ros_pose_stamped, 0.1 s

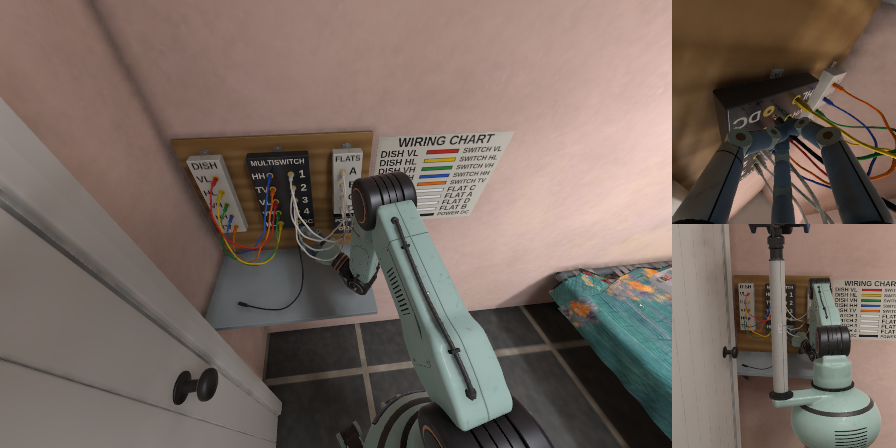R 577 56 1007, 83 48 30, -55 81 22, 0, tips 0 -2 143, 9 2 146, -9 2 146. Base. Head -25 43. Camera 47 175 1544, 66 -31 -69, -42 -91 0
pose: {position: {x: 0.5772, y: 0.0559, z: 1.0074}, orientation: {x: -0.087, y: 0.587, z: 0.296, w: 0.749}}
gripper: {position: 0.0000}
thumb: {thumb_x: 0.0000, thumb_y: -0.0021, thumb_z: 0.1427}
index: {index_x: 0.0088, index_y: 0.0022, index_z: 0.1461}
middle: {middle_x: -0.0090, middle_y: 0.0022, middle_z: 0.1458}
base: {forward: 0.0000, left: 0.0000, turn_left: 0.000}
head: {pan: -0.434, tilt: 0.759}

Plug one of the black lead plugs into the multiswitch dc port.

pose: {position: {x: 0.5820, y: 0.0540, z: 1.0065}, orientation: {x: -0.083, y: 0.589, z: 0.295, w: 0.748}}
gripper: {position: 0.0385}
thumb: {thumb_x: 0.0000, thumb_y: 0.0202, thumb_z: 0.1255}
index: {index_x: -0.0271, index_y: -0.0155, index_z: 0.1122}
middle: {middle_x: 0.0261, middle_y: -0.0155, middle_z: 0.1129}
